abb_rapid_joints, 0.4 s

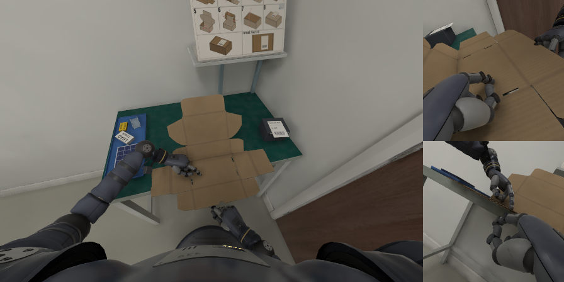R joints -41 11 -18 105 117 -25 -117, 254 -19 674, 39 54 -74, 65 41 64, 0, tips 33 78 94, 28 109 121, 5 40 64, -10 38 59, -22 37 55. L joints 17 34 -30 95 85 -76 -49, 403 118 743, -27 -24 -93, -22 96 -18, 0, tips 32 -78 94, 30 -112 121, 6 -40 64, -10 -38 58, -22 -37 55. Torso joints 663. Base. Head 0 52. Camera 123 1 1368, 62 0 -79, 0 -100 0
T_ROB_R: MoveAbsJ [-40.7,10.8,-17.7,105.4,116.5,-25.2,-116.6], vmax, fine, tool0;
T_ROB_R: g_MoveTo 0.0;
T_ROB_R: Set_thumb [33.2,77.8,94.3];
T_ROB_R: Set_index [28.3,109.4,121.1];
T_ROB_R: Set_middle [5.2,40.1,63.9];
T_ROB_R: Set_ring [-10.2,37.5,58.6];
T_ROB_R: Set_little [-22.3,37.4,54.9];
T_ROB_L: MoveAbsJ [16.7,33.8,-30.1,95.3,84.8,-75.6,-49.5], vmax, fine, tool0;
T_ROB_L: g_MoveTo 0.0;
T_ROB_L: Set_thumb [32.4,-78.1,94.2];
T_ROB_L: Set_index [29.7,-111.8,120.8];
T_ROB_L: Set_middle [5.6,-40.0,64.3];
T_ROB_L: Set_ring [-9.9,-38.0,58.3];
T_ROB_L: Set_little [-22.3,-37.3,54.7];
Set_torso [663.3];
Set_base [0.0,0.0,0.0];
Set_head [0.0,52.0];

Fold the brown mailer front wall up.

T_ROB_R: MoveAbsJ [-38.2,8.1,-13.9,99.3,125.3,-38.7,-123.8], vmax, fine, tool0;
T_ROB_R: Set_thumb [33.3,78.6,95.0];
T_ROB_R: Set_index [28.3,109.4,121.0];
T_ROB_R: Set_middle [5.2,40.1,63.8];
T_ROB_R: Set_ring [-10.3,36.8,59.2];
T_ROB_R: Set_little [-22.0,37.5,55.0];
T_ROB_L: MoveAbsJ [17.1,33.6,-31.1,95.1,83.1,-75.6,-48.2], vmax, fine, tool0;
T_ROB_L: Set_index [23.4,-102.4,123.9];
T_ROB_L: Set_middle [5.6,-40.0,64.2];
T_ROB_L: Set_ring [-10.0,-38.0,58.3];
T_ROB_L: Set_little [-22.0,-37.0,54.9];
Set_head [0.1,51.9];
